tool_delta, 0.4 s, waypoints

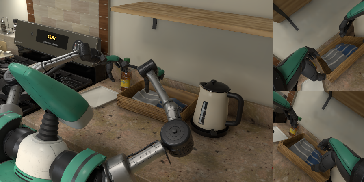R 86 528 1228, 3 92 39, 32 -38 87, 69, tips 15 5 125, 21 89 125, 4 89 125, -12 89 122, -27 90 109. L -63 527 1326, 34 92 18, -67 38 -64, 68, tips 15 -5 125, 21 -89 125, 4 -89 125, -13 -89 122, -27 -89 109. Base. Camera 1638, 2 42 91, 100 -4 0

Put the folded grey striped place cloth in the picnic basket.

R494479475500500500515t500491500i500508500m500509500r500509500l500508497 L495521476500500500516t500509500i500492500m501491500r500491500l499491497 B500500500
